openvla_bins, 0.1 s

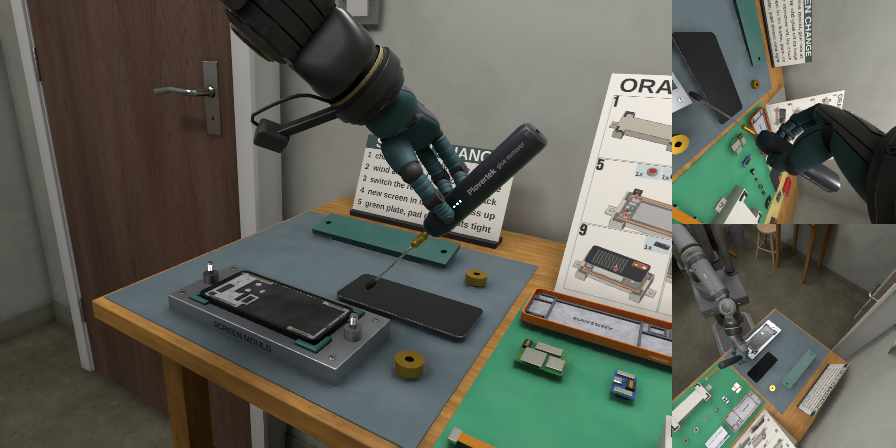R 102 -16 425, 49 87 -4, 56 -27 78, 21, tips 12 22 104, 20 55 105, 6 56 105. Base. Camera 286, 2 -94 -34

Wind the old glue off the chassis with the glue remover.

128 128 128 128 128 128 19 128 128 128 128 128 128 128 128 128 128 128 128
